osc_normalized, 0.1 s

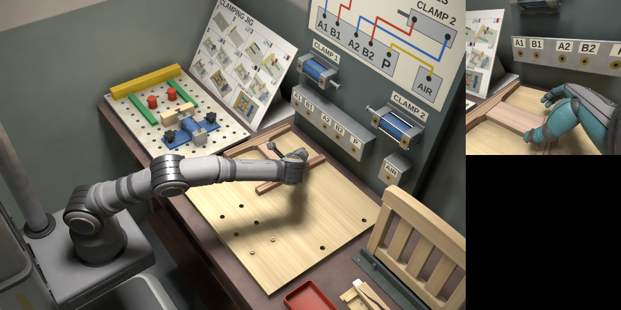R 636 -112 78, 2 67 -74, 100 -3 0, 58, tips 12 4 105, 18 75 106, 3 75 106. Base. Camera -52 -812 1078, 40 58 -71, 82 -57 0

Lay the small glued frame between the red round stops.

[0.002, 0.037, -0.015, 0.000, 0.000, 0.000, -0.45, 0.000, 0.000, 0.000, 0.000, 0.000, 0.000, 0.000, 0.000, 0.000, 0.000, 0.000, 0.000]
